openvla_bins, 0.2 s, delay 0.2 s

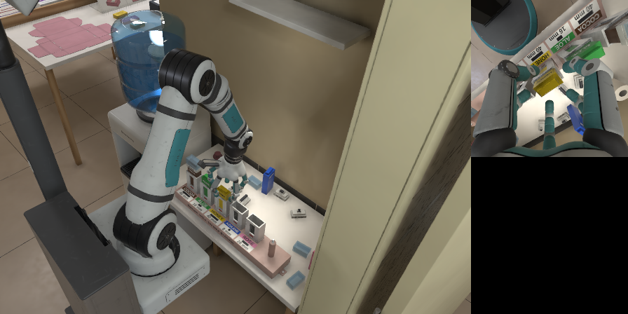R -35 109 1403, -18 71 68, 70 -40 59, 64, tips 0 -40 146, 45 -15 146, 24 32 146, -24 32 147, -43 -14 146. Base. Camera 1185, 3 -74 -68

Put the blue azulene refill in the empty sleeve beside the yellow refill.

155 109 139 124 171 153 105 128 128 128 126 128 128 128 128 128 128 128 128 129 128 128 128 128 128
